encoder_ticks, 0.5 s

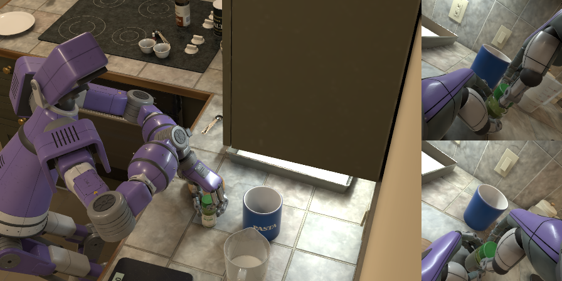R joints 36 102 8 134 71 -95 96, 400 -387 103, 0 0 -100, 61 -80 0, 31, tips 16 21 125, 21 67 126, 4 68 124, -13 61 121. L joints 98 -10 -85 85 -150 34 -67, 400 -388 51, -34 -84 -43, -93 37 0, 36, tips 13 -20 124, 21 -70 125, 4 -71 125, -13 -69 121. Torso joints 363. Camera -63 -1474 1370, 30 69 -66, 91 -41 -2
2458,3210,2136,3578,2852,971,3139,31,16,21,125,21,67,126,4,68,124,-13,61,121,3166,1930,1083,3011,340,2430,1283,36,13,-20,124,21,-70,125,4,-71,125,-13,-69,121,363

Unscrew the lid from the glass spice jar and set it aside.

2803,3280,1765,3590,2885,1213,2868,17,14,37,122,20,58,123,5,61,122,-12,61,121,3176,1935,1074,3002,367,2404,1268,20,13,-38,120,21,-63,123,4,-65,124,-13,-67,121,363
